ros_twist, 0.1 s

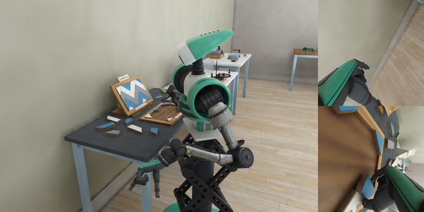R -40 -666 35, -64 6 -77, 16 -97 -21, 31, tips 15 15 125, 15 78 125, 6 45 63, -10 43 56, -22 42 51. L 360 436 113, 33 55 -76, -86 51 0, 72, tips 15 12 123, 15 -105 124, 6 -43 74, -10 -40 66, -22 -39 60. Base. Camera 398 1249 773, -12 -93 -35, -99 14 -3

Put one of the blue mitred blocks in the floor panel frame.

right_twist: {linear: {x: -0.004, y: 0.020, z: -0.001}, angular: {x: 0.00, y: 0.00, z: 0.00}}
right_gripper: {position: 0.035}
right_thumb: {thumb_x: -0.001, thumb_y: -0.020, thumb_z: 0.000}
right_index: {index_x: -0.001, index_y: 0.026, index_z: -0.001}
right_middle: {middle_x: 0.000, middle_y: 0.005, middle_z: 0.010}
right_ring: {ring_x: 0.000, ring_y: 0.000, ring_z: 0.000}
right_little: {little_x: 0.000, little_y: 0.000, little_z: 0.000}
left_twist: {linear: {x: 0.000, y: 0.000, z: 0.000}, angular: {x: 0.00, y: 0.00, z: 0.00}}
left_gripper: {position: 0.072}
left_thumb: {thumb_x: 0.000, thumb_y: 0.000, thumb_z: 0.000}
left_index: {index_x: 0.000, index_y: 0.000, index_z: 0.000}
left_middle: {middle_x: 0.000, middle_y: 0.000, middle_z: 0.000}
left_ring: {ring_x: 0.000, ring_y: 0.000, ring_z: 0.000}
left_little: {little_x: 0.000, little_y: 0.000, little_z: 0.000}
cmd_vel: {linear: {x: 0.000, y: 0.000}, angular: {z: 0.00}}
